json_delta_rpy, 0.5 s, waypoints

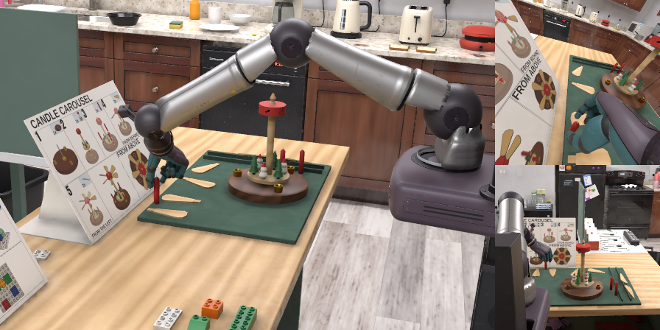R 725 -1 71, 33 -8 -94, -25 -97 0, 16, tips 15 25 124, 16 68 125, 6 43 74, -10 40 66, -21 39 60. Base. Camera -16 1450 689, 31 -89 -33, -94 -35 4

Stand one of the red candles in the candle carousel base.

{"arm": {"position": {"x": -0.1, "y": -0.2, "z": -0.3}, "grip": 0.09, "thumb": {"thumb_x": -0.4, "thumb_y": 3.0, "thumb_z": 0.0}, "index": {"index_x": 0.1, "index_y": -7.4, "index_z": 0.1}, "middle": {"middle_x": -0.1, "middle_y": 0.1, "middle_z": -0.4}, "ring": {"ring_x": -0.1, "ring_y": -0.6, "ring_z": 0.1}, "little": {"little_x": 0.5, "little_y": 0.0, "little_z": 0.7}}}
